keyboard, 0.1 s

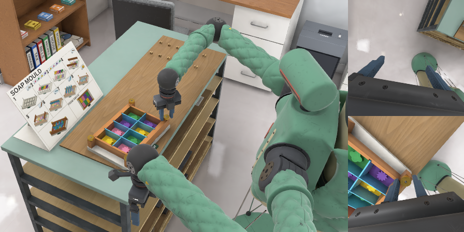R 24 1205 1287, 0 100 1, 91 -1 41, 35. L -43 1026 700, 0 100 0, 32 0 95, 110. Base. Camera 1289, 3 68 73, 100 -5 0

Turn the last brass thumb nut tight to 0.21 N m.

R> s1 q12
